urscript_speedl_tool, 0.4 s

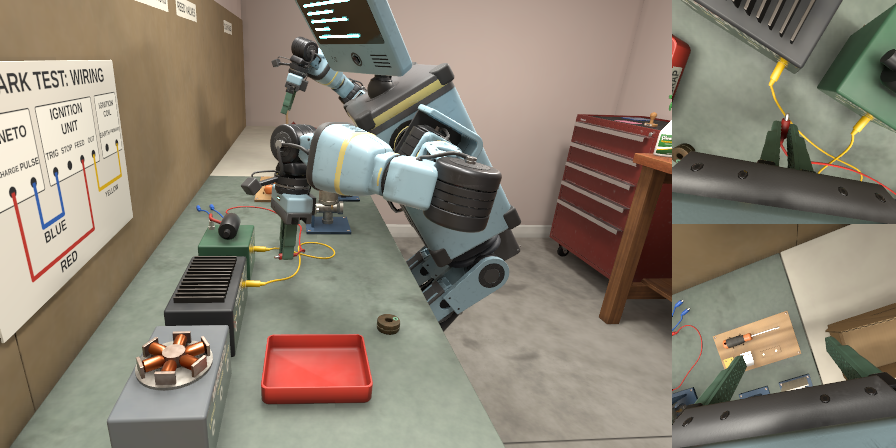R -170 171 1595, -30 95 1, 2 0 100, 110. L -83 352 772, -8 99 -7, -38 3 92, 10. Base. Camera 436, 1 35 94, 100 -4 0

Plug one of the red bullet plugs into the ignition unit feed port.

speedl(in_tool([0.000, 0.000, 0.000, 0.00, 0.00, 0.00]), a=5) # right
rq_move(0) # right
speedl(in_tool([0.075, -0.178, 0.060, -0.12, 0.02, 0.58]), a=5) # left
rq_move(254) # left
set_base([0.000, 0.000, 0.000])
